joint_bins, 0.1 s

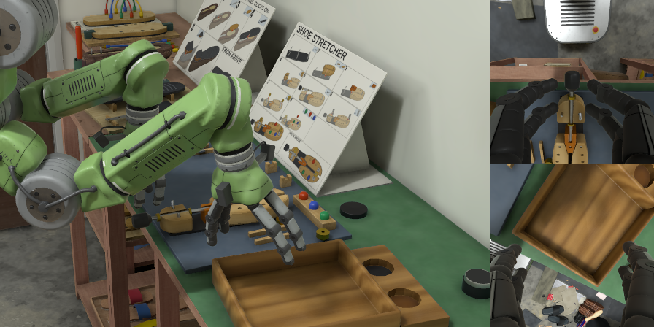R joints 29 -28 61 95 119 157 145, 403 -350 143, 23 -1 -97, 50 -86 12, 126, tips 18 -74 147, 18 74 147, -18 74 147, -18 -74 147. L joints -44 -31 71 76 112 159 62, 317 -40 98, -3 0 -100, 5 100 0, 37, tips 19 26 147, 18 -27 147, -18 -27 147, -18 27 147. Torso joints 733. Base. Camera -99 -1367 816, 39 82 -43, 91 -42 2

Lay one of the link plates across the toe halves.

128 128 128 128 128 128 128 255 128 128 128 128 128 128 128 128 128 128 128 128 128 128 128 128 128 128 128 80 128 131 129 128 126 129 128 126 129 128 130 128 128 128 128 128
